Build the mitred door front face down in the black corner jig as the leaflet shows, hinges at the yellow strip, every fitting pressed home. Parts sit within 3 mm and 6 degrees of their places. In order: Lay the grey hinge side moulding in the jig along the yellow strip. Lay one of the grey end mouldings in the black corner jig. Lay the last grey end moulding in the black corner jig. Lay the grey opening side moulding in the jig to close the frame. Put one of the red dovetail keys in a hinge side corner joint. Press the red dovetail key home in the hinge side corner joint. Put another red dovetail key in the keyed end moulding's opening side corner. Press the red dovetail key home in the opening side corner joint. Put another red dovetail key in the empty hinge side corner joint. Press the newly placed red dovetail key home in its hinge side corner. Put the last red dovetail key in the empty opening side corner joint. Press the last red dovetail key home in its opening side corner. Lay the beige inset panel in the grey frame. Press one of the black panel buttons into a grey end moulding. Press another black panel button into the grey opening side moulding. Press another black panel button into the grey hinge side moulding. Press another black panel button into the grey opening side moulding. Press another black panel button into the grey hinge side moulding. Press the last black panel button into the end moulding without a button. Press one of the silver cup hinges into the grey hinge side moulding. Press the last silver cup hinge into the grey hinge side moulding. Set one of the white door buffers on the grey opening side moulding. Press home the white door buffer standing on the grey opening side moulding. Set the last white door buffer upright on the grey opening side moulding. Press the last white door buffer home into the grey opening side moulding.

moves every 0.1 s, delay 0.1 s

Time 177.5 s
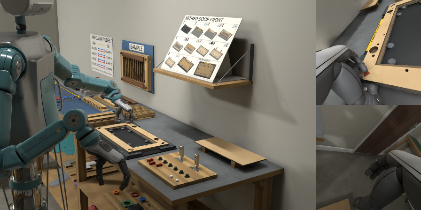C514 R463629535500600500595500468055t515512624i521582625m504582626e375612533 L454658775494597475405502530020t517478606i517429606m506457574e392586748

L499501500i499499502
L499498500i499498502
L499493500i499498502
L501488499
L510484491501497500500i500501500
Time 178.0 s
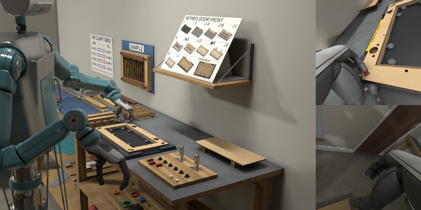C514 R463629535500600500595500468055t515512624i521582625m504582626e375612533 L454657775494597475405502530020t517478606i517428608m506457574e390586749

L520486480502495500500
L529491466502492500500i500501499
L535497455502489499500e489505498
L533500447503488499500
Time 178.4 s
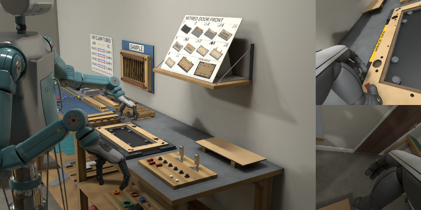C514 R463629535500600500595500468055t515512624i521582625m504582626e375612533 L461651767495597477403500523020t517478606i517429608m506457574e383587750

L527500443503487499500
L523500440503487499500
L521500439503487500500
L520500439503487500500e507526479
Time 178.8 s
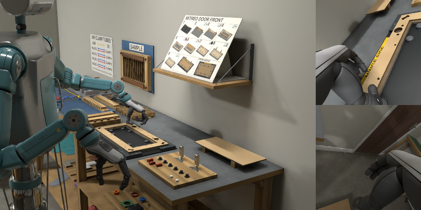C514 R463629535500600500595500468055t515512624i521582625m504582626e375612533 L473651744499598482400500505020t517478606i517429608m506457574e381589749

L519500440503486500500
L518500440503486500500
L519498440503486500500
L517499439504487500500
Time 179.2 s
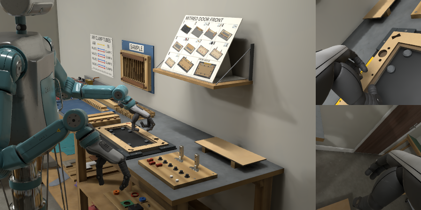C514 R463629535500600500595500468055t515512624i521582625m504582626e375612533 L482651719502599486401500486020t517478606i517429608m506457574e385601737

L516500438504487501500
L515500438504487501500
L514500438504487501500
L513500438504487501500e529505447
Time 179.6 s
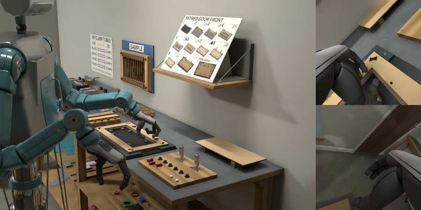C514 R463629535500600500595500468055t515512624i521582625m504582626e375612533 L489651693503600491405500467020t517478606i517429608m506457574e396611716

L512500438503487501500e535495458
L507500439503487501500e533491461
L501500440503488502500e525492454
L495500445503489502500e515493452
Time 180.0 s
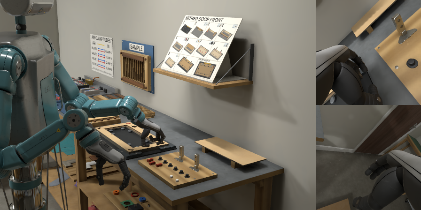C514 R463629535500600500595500468055t515512624i521582625m504582626e375612533 L493651667502600496413500450020t517478606i517429608m506457574e409611697

L491500453502491501500e511493462
L492506468501494501500e509493478
L495511481501497501500e508494490
L498508492e505496497
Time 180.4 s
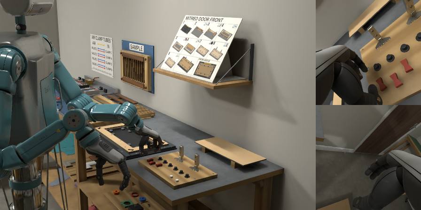C514 R463629535500600500595500468055t515512624i521582625m504582626e375612533 L491652648500600500421500439020t517478606i517429608m506457574e415608681

L499503498
L500500500499500500500
hold
hold
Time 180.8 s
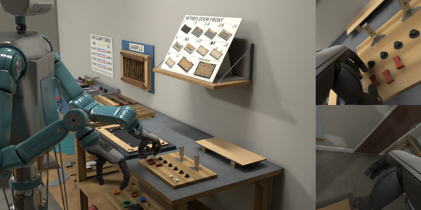C514 R463629535500600500595500468055t515512624i521582625m504582626e375612533 L490654646500600500422500438020t517478606i517429608m506457574e416607680

L500507501t500495500i500505500e502499503
L500512502e504498506
L500510502500499499500e503498505
Li500505500
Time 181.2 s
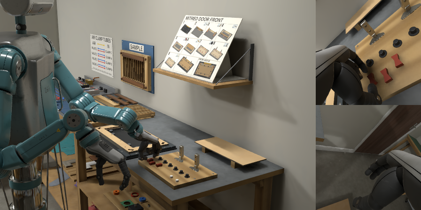C514 R463629535500600500595500468055t515512624i521582625m504582626e375612533 L490657646500600500422500438015t517475606i517432608m506457574e417606681

L500501500500500500500t500499500i500505500
L500500500t500498500
Lt501497500i501505500
Lt500500499i500501499
